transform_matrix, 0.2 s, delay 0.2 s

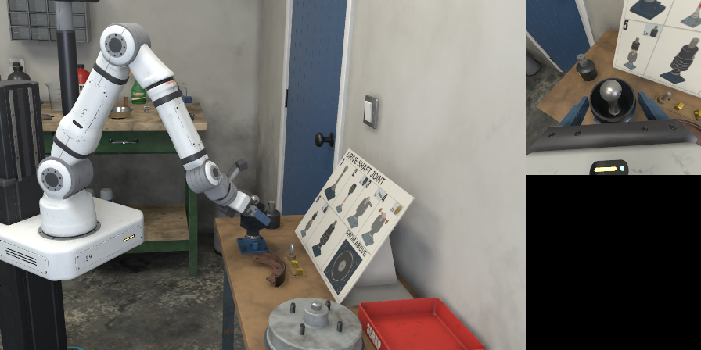R 501 264 97, 25 72 -64, 95 -33 1, 90. Camera 1177 -907 648, -46 83 -30, 87 50 4
matrix: 0.204 0.945 0.254 0.501 0.611 -0.326 0.722 0.264 0.765 0.008 -0.644 0.097; gripper: 0.090

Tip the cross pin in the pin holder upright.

matrix: 0.210 0.942 0.261 0.492 0.608 -0.335 0.720 0.222 0.766 0.008 -0.643 0.129
